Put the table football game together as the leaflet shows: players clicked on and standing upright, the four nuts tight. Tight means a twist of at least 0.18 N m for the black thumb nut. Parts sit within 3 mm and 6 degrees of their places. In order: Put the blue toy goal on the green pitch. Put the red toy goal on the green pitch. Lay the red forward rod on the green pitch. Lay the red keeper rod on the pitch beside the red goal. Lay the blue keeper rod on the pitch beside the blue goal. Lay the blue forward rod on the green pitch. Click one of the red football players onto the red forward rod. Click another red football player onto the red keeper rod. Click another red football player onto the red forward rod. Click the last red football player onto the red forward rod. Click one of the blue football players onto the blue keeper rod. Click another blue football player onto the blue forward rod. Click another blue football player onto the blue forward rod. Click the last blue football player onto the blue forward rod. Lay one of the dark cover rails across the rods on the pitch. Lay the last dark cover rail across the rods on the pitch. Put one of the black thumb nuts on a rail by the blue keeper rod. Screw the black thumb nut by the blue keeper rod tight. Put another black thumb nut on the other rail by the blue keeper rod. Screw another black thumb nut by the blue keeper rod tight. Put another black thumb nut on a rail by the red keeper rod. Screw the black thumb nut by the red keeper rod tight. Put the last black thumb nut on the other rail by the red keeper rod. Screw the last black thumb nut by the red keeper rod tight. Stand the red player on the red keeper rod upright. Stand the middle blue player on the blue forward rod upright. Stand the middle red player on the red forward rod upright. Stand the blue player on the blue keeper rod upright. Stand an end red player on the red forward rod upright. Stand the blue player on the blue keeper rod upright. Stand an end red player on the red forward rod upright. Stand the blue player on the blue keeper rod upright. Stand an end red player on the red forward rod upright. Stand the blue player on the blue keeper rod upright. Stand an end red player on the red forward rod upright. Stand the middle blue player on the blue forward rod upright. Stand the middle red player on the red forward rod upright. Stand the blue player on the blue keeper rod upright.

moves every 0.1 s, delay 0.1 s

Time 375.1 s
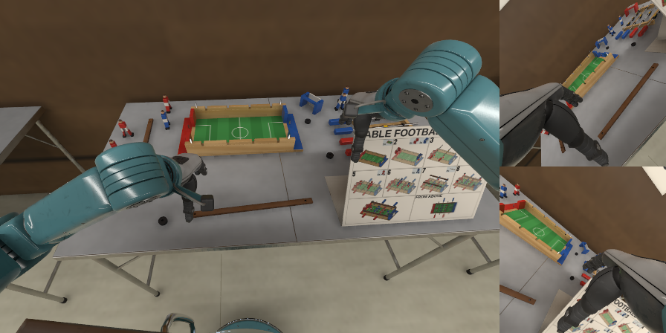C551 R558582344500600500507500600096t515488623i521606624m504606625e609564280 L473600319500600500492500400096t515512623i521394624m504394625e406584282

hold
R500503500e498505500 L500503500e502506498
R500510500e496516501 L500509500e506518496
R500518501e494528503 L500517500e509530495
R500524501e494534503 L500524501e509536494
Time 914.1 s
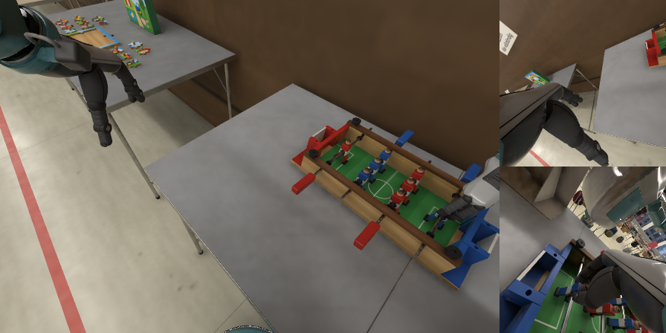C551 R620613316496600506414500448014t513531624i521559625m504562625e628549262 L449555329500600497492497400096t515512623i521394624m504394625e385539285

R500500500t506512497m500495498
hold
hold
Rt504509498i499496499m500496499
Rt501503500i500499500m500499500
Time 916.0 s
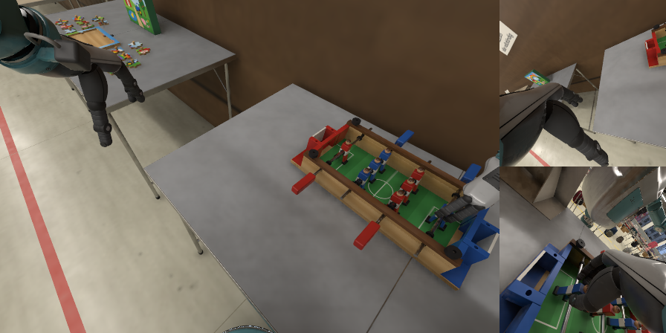C551 R620613316496600506414500448032t515523624i521570626m504570626e628549262 L449555329500600497492497400096t515512623i521394624m504394625e385539285

R498477501
R485472506499497499500
R470475511498494498500
R456488517497492498500
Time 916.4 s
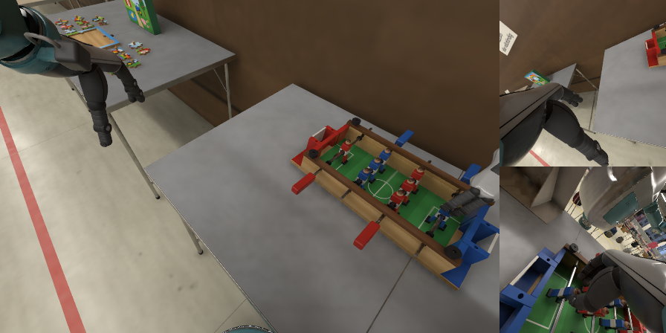C551 R614603318497600505417500445032t515523624i521570626m504570626e628546264 L449555329500600497492497400096t515512623i521394624m504394625e385539285

R451503519496491498500e480504530
R457516517497492498500e479506529
R468523513498494498500
R481524507499496499500
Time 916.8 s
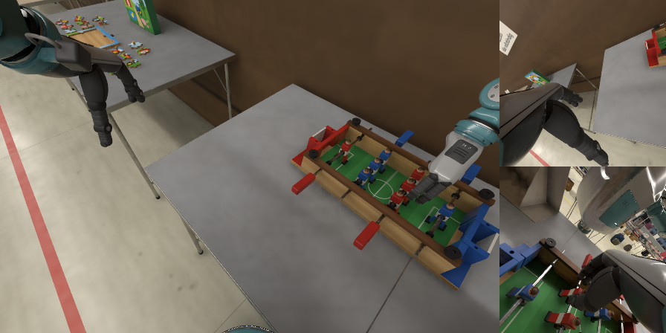C551 R598606324500600501423500436032t515523624i521570626m504570626e620549275 L449555329500600497492497400096t515512623i521394624m504394625e385539285

R491520503
R498512501
R500504500
R500501500
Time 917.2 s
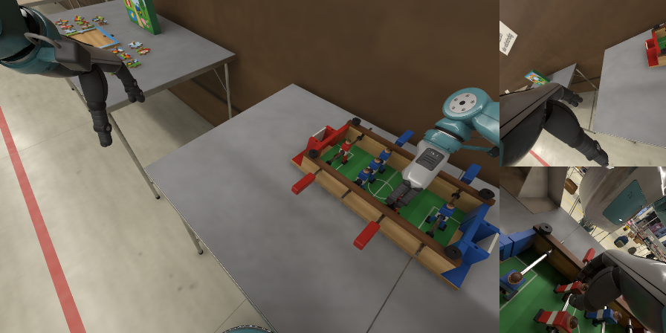C551 R594613325500600500424500435032t515523624i521570626m504570626e617551277 L449555329500600497492497400096t515512623i521394624m504394625e385539285

hold
hold
Rt500506500i500494500m500494500
hold
Rt500505500i500494500m500494500
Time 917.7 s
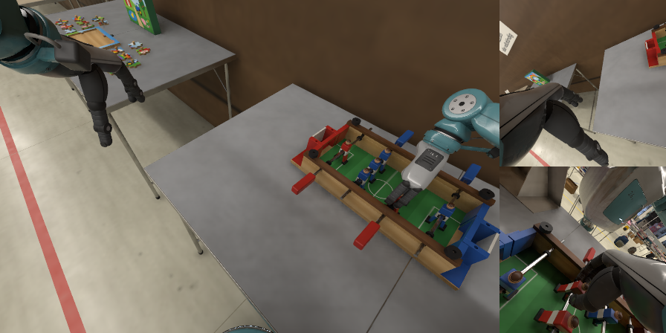C551 R594613325500600500424500435026t515526625i521567626m504567626e617551277 L449555329500600497492497400096t515512623i521394624m504394625e385539285

Rt500505500i500494500m500494500
Rt500504500i500494500m500494500
Rt500505500i500498500m500499500
Rt500503499i500497499m500498499
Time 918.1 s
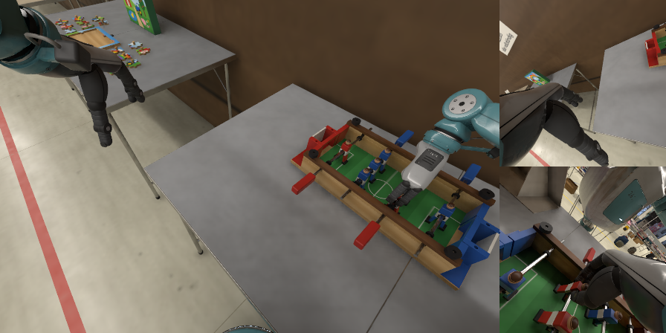C551 R594613325500600500424500435016t515531625i521561626m504561626e617551277 L449555329500600497492497400096t515512623i521394624m504394625e385539285

Rt501507498i500494498m501497498
Rt501511496i499491497m501495498
Rt501512496
R500500499501501501500t501512496i499491497m500494498
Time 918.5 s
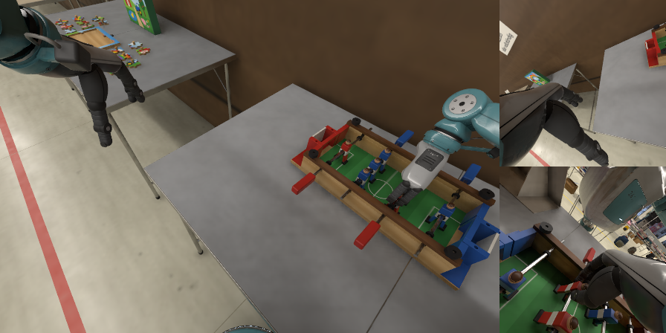C551 R594613325500600500424500435014t515532624i521560626m504561626e617551277 L449555329500600497492497400096t515512623i521394624m504394625e385539285

R500500499502503502500
R501500498503505503500m500495498
R501500498504506503500
R501500498504507503500
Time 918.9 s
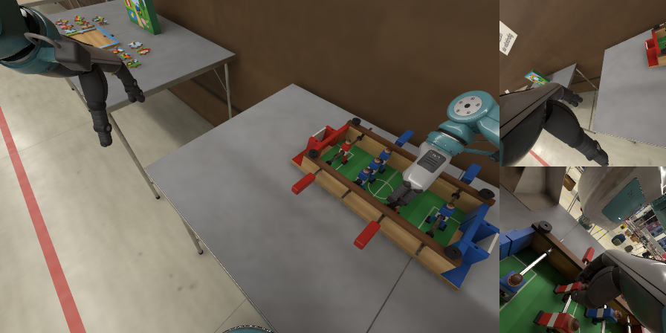C551 R594613325497600504421500439014t515531624i521559625m504560626e620551273 L449555329500600497492497400096t515512623i521394624m504394625e385539285

R501500497504507503500
R501500497504506503500
R501500498504506502500
R501499498503504502500
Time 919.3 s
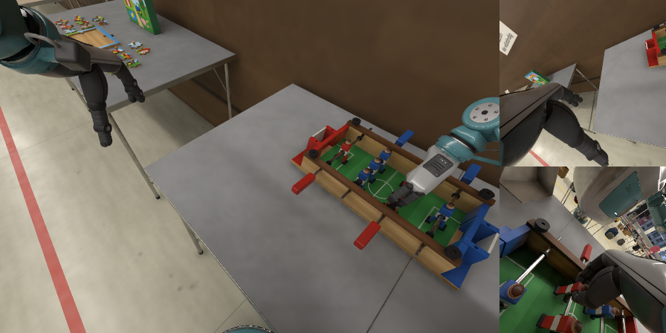C551 R594613324494599511415500447014t513531624i521559625m504561626e624551268 L449555329500600497492497400096t515512623i521394624m504394625e385539285

Rt505513497i500494498
hold
R500500500500501500500
hold
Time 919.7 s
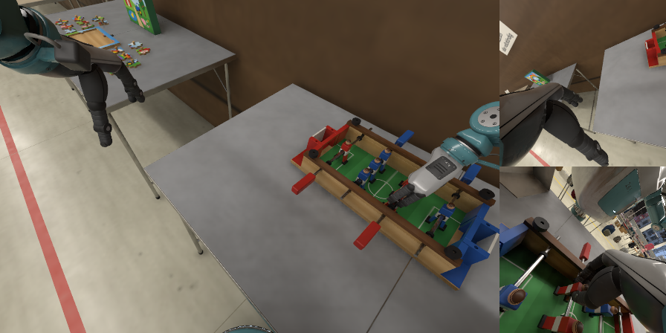C551 R594613324493599512414500448014t513531624i521558625m504561626e625551266 L449555329500600497492497400096t515512623i521394624m504394625e385539285

hold
Rt504510498i500496499m500496499
Rt501503499i500499499m500498499
Rt500499500i500501500m500501500
Rt500499500i500501500m500501500
Rt500498500i500502500m500502500
Rt501498500i500503500m500502500
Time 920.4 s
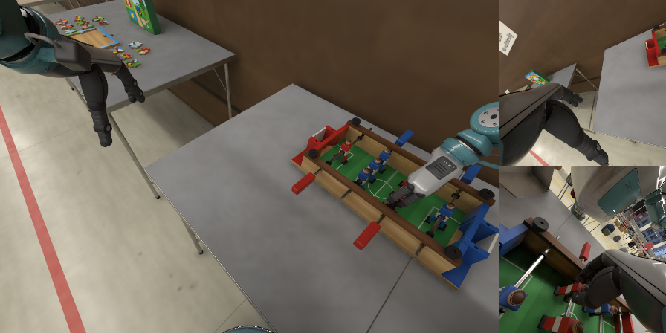C551 R594613324493599512414500449019t513528625i521561625m504563626e625551266 L449555329500600497492497400096t515512623i521394624m504394625e385539285

Rt501495500i500507500m500506500
Rt501495500i500509500m500507500
Rt501496500
Rt501498500m500503499
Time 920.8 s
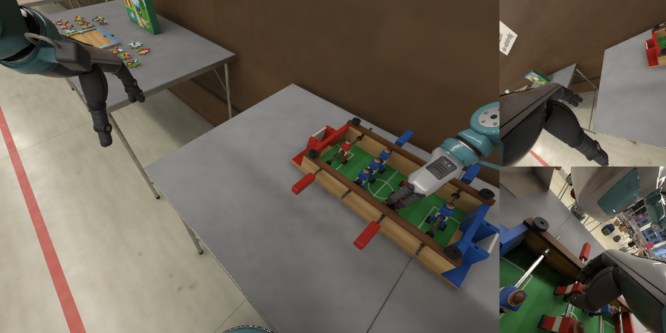C551 R594613324493599512414500449031t514524625i522569625m504570626e625551266 L449555329500600497492497400096t515512623i521394624m504394625e385539285

Rm500501499
Rt501500500
hold
hold
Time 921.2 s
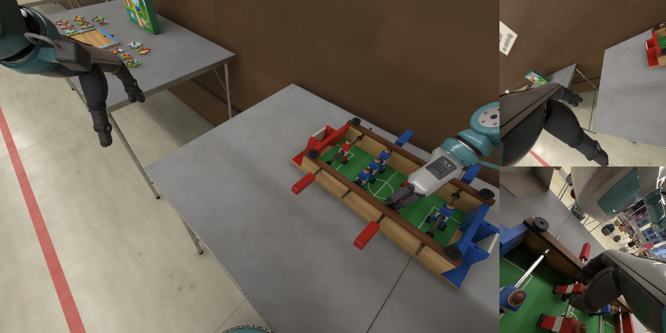C551 R594613324493599512414500449032t515523625i522570625m504571625e625551266 L449555329500600497492497400096t515512623i521394624m504394625e385539285

R500497500
R500487500
R503477499500499500500
R514473496498497499500
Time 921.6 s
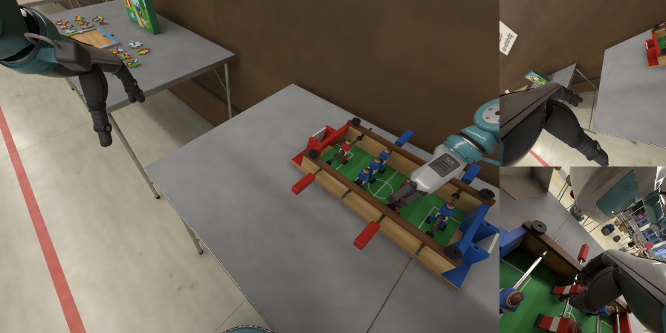C551 R596607324493599512415500448032t515523625i522570625m504571625e626550266 L449555329500600497492497400096t515512623i521394624m504394625e385539285

R528475492496494497500
R541488490494492496500
R547503488493491496500e496496507
R541516489494492496500e495499508
